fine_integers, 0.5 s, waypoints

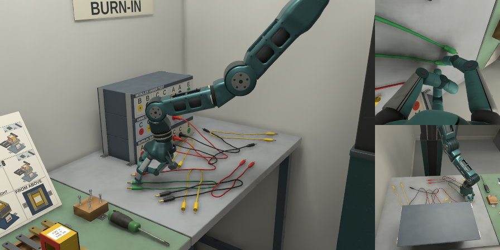R 512 277 869, 39 31 -87, 68 53 50, 30, tips 0 30 106, 18 10 153, -17 10 153. Base. Camera -239 1079 1441, 55 -77 -34, -82 -58 -1
51179,27652,86916,12461,25440,6835,2977,0,2956,10596,1761,1017,15283,-1702,982,15278,0,0,0

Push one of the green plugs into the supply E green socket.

51204,27669,86061,12459,25436,6839,3023,0,2950,10708,1718,1023,15190,-1667,1020,15282,-47,0,0
